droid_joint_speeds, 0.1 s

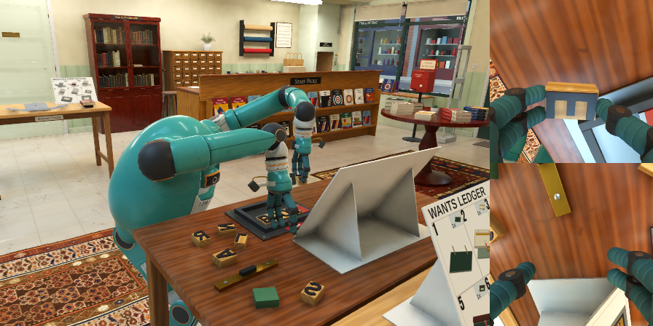R joints 123 90 -79 114 -88 93 100, 509 -326 89, 23 -18 -96, -62 74 -28, 69, tips 0 -44 146, 12 43 147, -12 43 147. L joints 140 57 -92 102 -65 84 10, 479 71 90, 1 -1 -100, 47 -88 1, 45, tips 0 31 145, 12 -31 146, -12 -31 146. Torso joints 370. Base. Camera 675 -1169 529, -30 90 -30, 95 32 2

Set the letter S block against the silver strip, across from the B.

[-0.17, -0.17, 0.00, -1.34, 0.19, 0.04, 0.16, 0.45, 0.000, 0.000, 0.000, 0.000, 0.000, 0.000, 0.000, 0.000, 0.000, 0.00, 0.00, 0.00, 0.00, 0.00, 0.00, 0.00, 0.76, 0.000, 0.000, 0.000, 0.000, 0.000, 0.000, 0.000, 0.000, 0.000, -0.001, 0.000, 0.000, 0.00]
